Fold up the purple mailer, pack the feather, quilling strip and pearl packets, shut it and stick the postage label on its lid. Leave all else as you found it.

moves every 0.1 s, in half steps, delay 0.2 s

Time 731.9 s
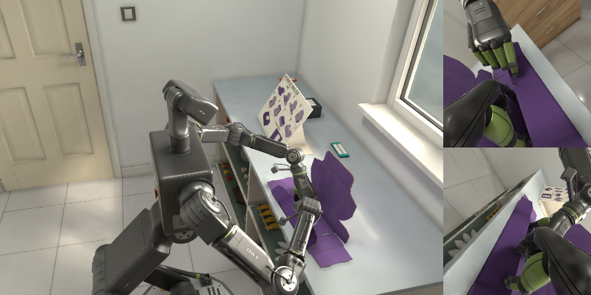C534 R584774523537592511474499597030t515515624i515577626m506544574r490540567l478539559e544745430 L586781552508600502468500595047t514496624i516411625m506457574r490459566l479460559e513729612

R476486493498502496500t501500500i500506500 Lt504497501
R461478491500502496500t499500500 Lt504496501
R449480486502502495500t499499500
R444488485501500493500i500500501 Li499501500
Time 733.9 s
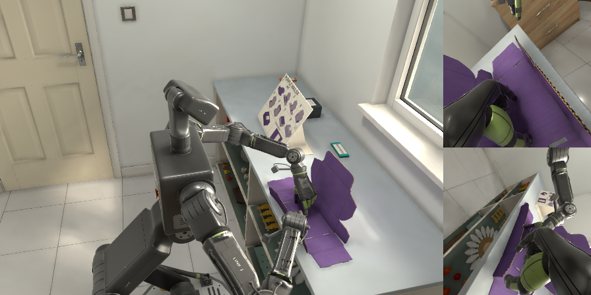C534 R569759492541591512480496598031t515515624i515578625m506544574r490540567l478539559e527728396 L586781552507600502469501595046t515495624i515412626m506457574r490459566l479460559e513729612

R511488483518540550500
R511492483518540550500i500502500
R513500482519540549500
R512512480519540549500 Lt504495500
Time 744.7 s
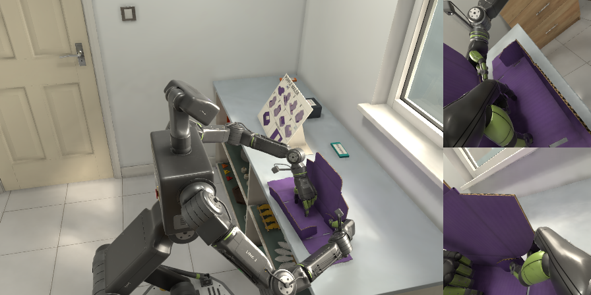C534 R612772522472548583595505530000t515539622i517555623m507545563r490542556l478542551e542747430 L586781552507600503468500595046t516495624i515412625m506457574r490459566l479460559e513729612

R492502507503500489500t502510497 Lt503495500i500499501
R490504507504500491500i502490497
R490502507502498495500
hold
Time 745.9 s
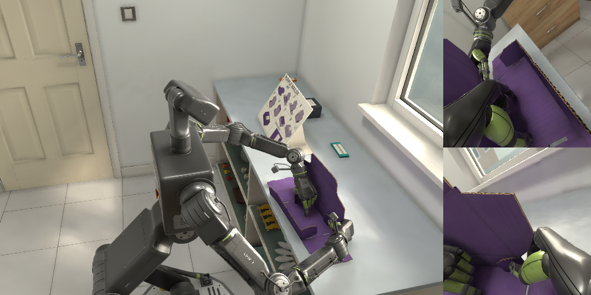C534 R611772522476548584595495530000t516539623i516556624m507545563r490543556l478542551e539750429 L586781552507600502468500595046t516494624i515411626m506457574r490459566l479460559e513729612

R504502482499502503500t500498499i500501499 Lt503496500
R504500482497500504500t499500500i500499500
R506498481497500504500t500498500i500501500 Li500501500
R508498477500500504500t500494501i500504500m500500501
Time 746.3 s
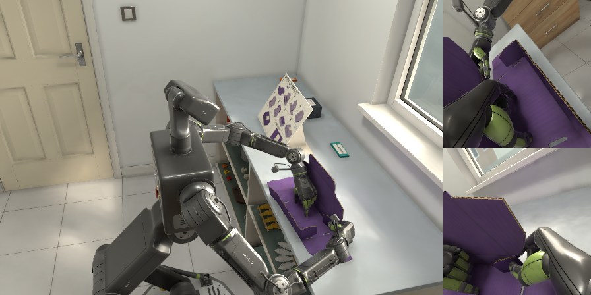C534 R611773519475548584595497530000t516538622i516558624m507545563r490543556l478542551e539750428 L586781552507600503468500595045t516494624i515411625m506457574r490459566l479460559e513729612

R512498468500500504500t500489501i499511500m500500502r500500503l500500503
R517498459497500504500t500490502i499513501m500499507r500499504l501498505
R519498451t499493501i499507501m500499505r500498507l500499503
R519498447t500496501m500500506r500499503l500498505 Lt503496501
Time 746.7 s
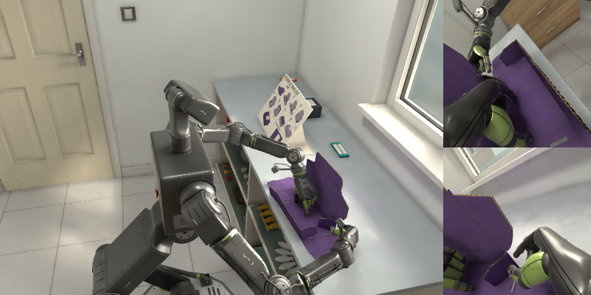C534 R614773513474548583595500530010t516530623i516566625m507545564r490543558l478542553e539749427 L586781552507600502468500595046t516494624i515411625m506457574r490459566l479460559e513729612

R511498462m500500506r500500502 Li501501500
Rt500498500r500500502l501499503
R498500501
Rr500500502
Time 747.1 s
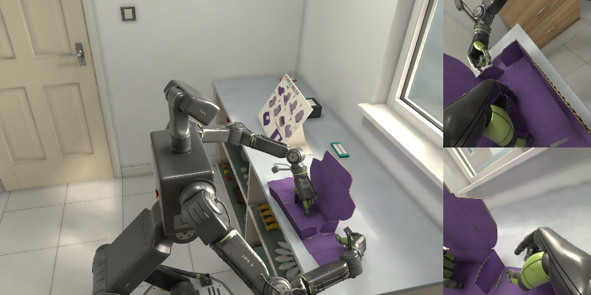C534 R617772503474549583595501530018t515524624i515570625m507544573r490542562l478539558e539747424 L586781552507600503468500595046t516495625i515412625m506457574r490459566l479460559e513729612

Rr500500502
Rr500499501
Rr500499501
Lt502496500
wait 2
Ri500501500
Rt499493502i499509502
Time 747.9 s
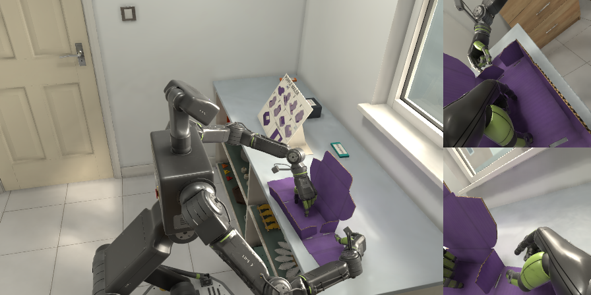C534 R617773504473549583595501530019t515524624i515570625m507544574r490540566l479539559e539748424 L586781552507600503468500595046t516495624i515411625m506457574r490459566l479460559e513729612

Rt499480502i499521501
Rt500471500i500529499 Li500501501
Rt501473497i501524497
Ri501513497
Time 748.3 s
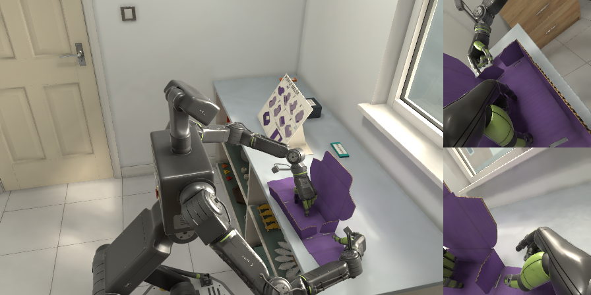C534 R617773504473549583595501530040t514510626i514586627m507544574r490540566l479539559e539748424 L586781552507600503468500595046t516495624i515411625m506457574r490459566l479460559e513729612

hold
hold
Ri500501500
hold
R488490495499496498500t500502501i500498501e497492486
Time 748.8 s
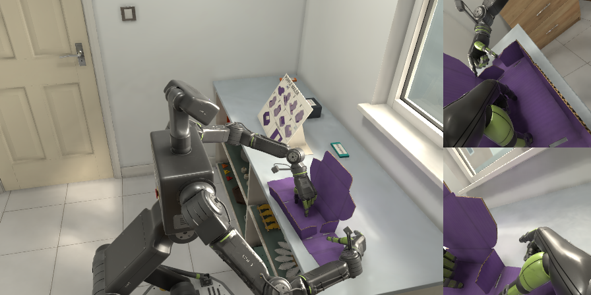C534 R617773504473549583595501530071t515488623i515605624m507544574r490540566l479539559e539748424 L586781552507600502468500595046t516495624i515412626m506457574r490459566l479460559e513729612

R452466478495484487500e481484451 Li500500499
R417442460494472476500t500504501i500497501e462476425
R406434455492466473500t500510503i500489503m500500499r500500499
R413438461492466473500t500504501i500496501m499500500r500500501
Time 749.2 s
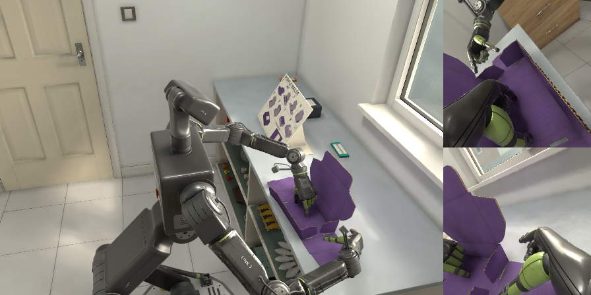C534 R610768500470553580593495538069t515490624i515603624m507544574r490540566l479539559e537746419 L586781552507600502468500595046t516495624i515412625m506457574r490459566l479460559e513729612

R430450467492464473500t500509502i500491502m500500499r500500499 Lt503496500
R451460472489464472500t500500499i500501499m500500501r500500501
R471470479489464472500i500504498 Li501500501
R490480485491464471500t500497498i500506498
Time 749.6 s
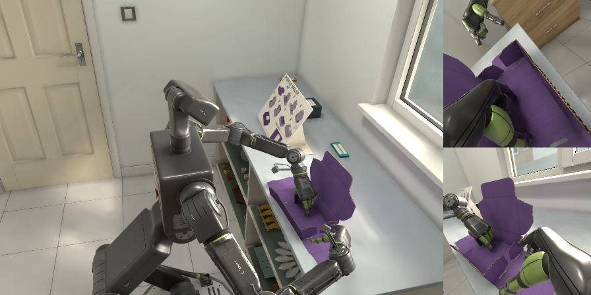C534 R592757492464565567577480561054t515499626i515592627m506544574r490540565l479539559e529740406 L586781552507600503468500595046t516495624i515411625m506457574r490459566l479460559e513729612

R502488492492462473500t500502499i500505498
R511492494490464473500t500504500i500498498
R513496495489464472500
R513498495491464471500t500512501i500496501m500500498r500500498l500500499
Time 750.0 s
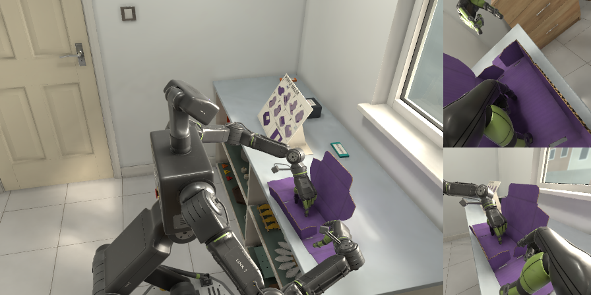C534 R591754488464578551552471580055t515499624i515593627m506544575r490540566l479539559e533737407 L586781552508600502468500595046t516495624i515411626m506457574r490459566l479460559e513729612

R513502495491464471500t500503499i500501499m500500499r499500500l500500501 Lt502496501
R513510495489466472500t500503496i500497496r500500501l500500501
R516522496488466470500t500501493i500497494m500500501r500500501 Lt502495501
R517536498488464470500t500503493i500497492
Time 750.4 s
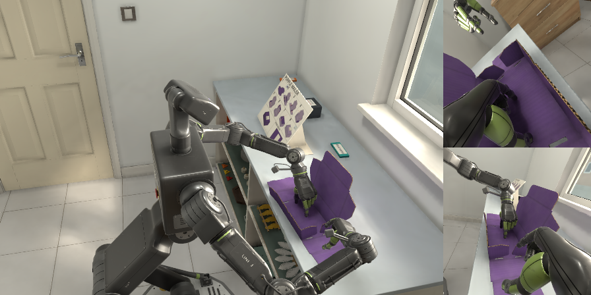C534 R594755486471589536522470593046t516506624i515590627m506544573r490540566l479539559e540736414 L586781552507600502468500595046t516495624i515411626m506457574r490459566l479460559e513729612

R521554498489464472500t500503493i500496492
R524568498491466471500t500505491i500496492
R524576498491466471500t500505494i500495494
R522576499490468473500t500509497i501492498m500500498r500500498l500500499 Lt502496500
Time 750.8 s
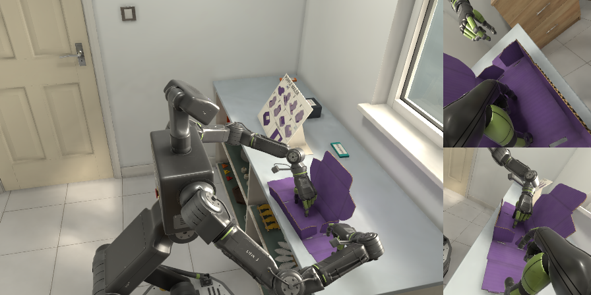C534 R600765484483596522490476597039t516510615i515584616m506544574r490540566l479539560e546735421 L586781552507600502468500595046t516494625i515411626m506457574r490459566l479460559e513729612

R514560501493482483500t500503496i500497494m499500500r500500499l501500500
R503544501t500505499i500496499m500500499r500500499l500500499
R496534502t500499497i500501496m500500501r500500501l501500500
R496526505t500504499i501495498m500500499r500500499l500500499 Li500501499
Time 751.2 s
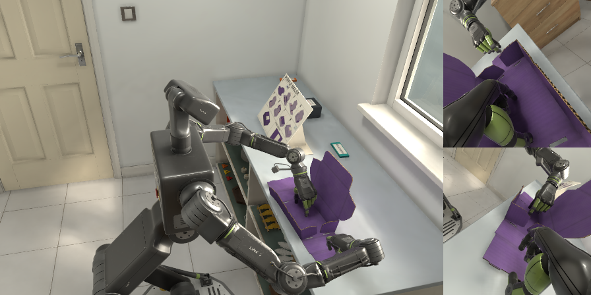C534 R604780484495599515470484594028t516517609i516577609m506544573r490540565l479539559e549737429 L586781552507600502468500595046t516494624i515411626m506457574r490459566l479460559e513729612

R499512503t500498500i500502500m500500501r500500501l500500501
Rt500498500i500502500
Rt500496500r500500501 Lt503496500
R498502501 Li500501501
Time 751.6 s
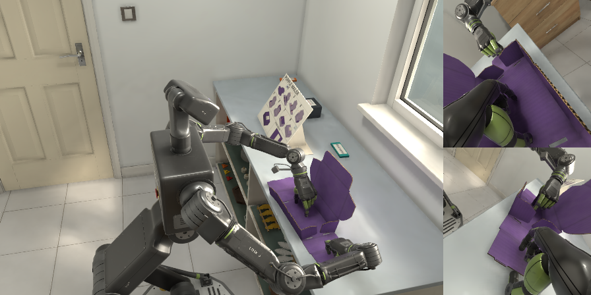C534 R604784484495599515470484594026t516519607i516576609m506544574r490540566l479539559e548739430 L586781552507600503468500595046t516495624i515411625m506457574r490459566l479460559e513729612

R498502501t500496500
R495502507e501496497
R493502513t500496500
R493502517
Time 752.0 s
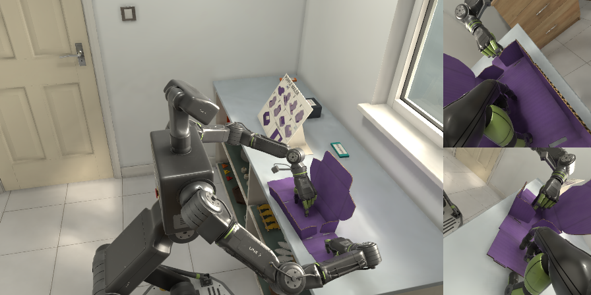C534 R604785485495599515470485594029t516516607i516577608m506544574r490540566l478539560e548739430 L586781552507600502468500595046t516494624i515411625m506457574r490459566l479460559e513729612

R492502518t500499499
R493502513t500500499
Rt500502499
R494504510
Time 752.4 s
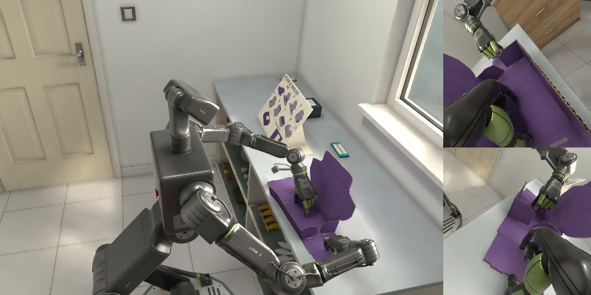C534 R603784487496599514470485594033t516513608i516577608m506544574r490540566l478539560e548738430 L586781552507600502468500595046t516495624i515412625m506457574r490459566l479460559e513729612

Rt500503498 Li501500500
R493500508503500501500 Lt503495501
R496492505508500502500t500504498 Lt503494501
R496476502516502505500t500504498
R498458505524504507500 Li500499501
R496446514528506510500t500503498
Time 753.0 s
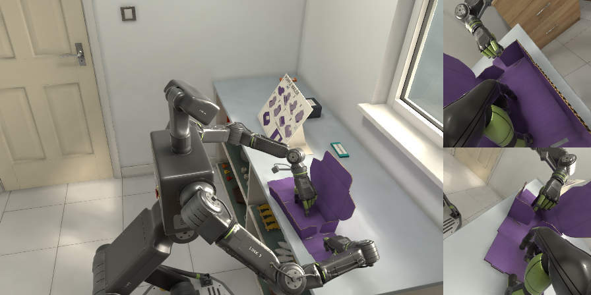C534 R603784487495599516471483594031t516514607i516577608m506544574r490540566l478539560e548739430 L586781552507600502468500595046t516496624i515412625m506457574r490459566l479460559e513729612

R494442519528504510500 L492516502i500499500
R492444523524502507500
R490446528522500507500t500501499
R489448531522500507500
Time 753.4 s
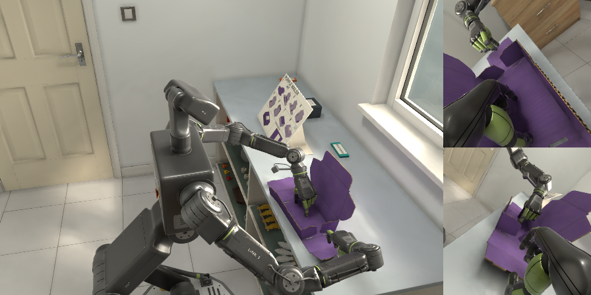C534 R603774488491593534475464590028t516517606i516577608m506544574r490540566l478539560e547739428 L586781552508600502468500595046t516495624i515412626m506457574r490459566l479460559e513729612

R488450533522500507500
R488452536520500507500t500499500
R487454539519500506500
R486458542518500504500t500498500
